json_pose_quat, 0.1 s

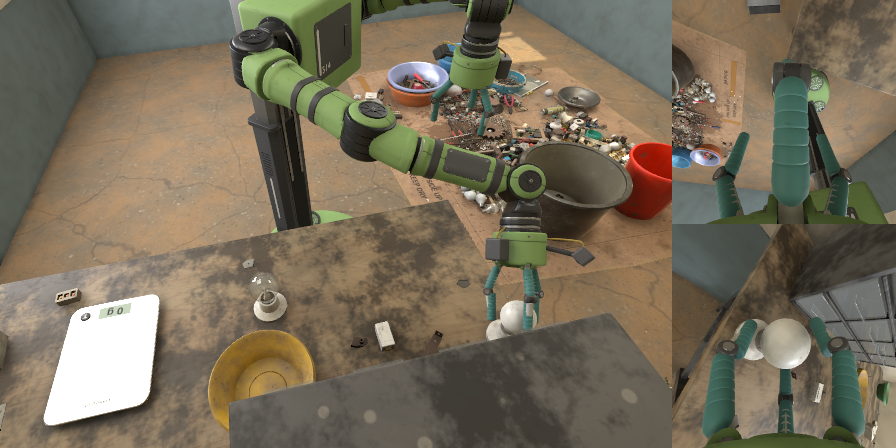R 715 -359 75, 36 -69 -63, 30 -56 77, 69. L 474 -50 209, 0 0 -100, 0 -100 0, 102. Camera 643 -770 669, -39 55 -74, 84 54 -4
{"right": {"position": [0.715, -0.359, 0.075], "rotation": [0.416, 0.877, 0.217, 0.101], "gripper": 0.069}, "left": {"position": [0.474, -0.050, 0.209], "rotation": [0.000, 1.000, 0.001, 0.000], "gripper": 0.102}}

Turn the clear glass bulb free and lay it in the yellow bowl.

{"right": {"position": [0.703, -0.347, 0.106], "rotation": [0.416, 0.877, 0.216, 0.101]}, "left": {"position": [0.475, -0.051, 0.209]}}
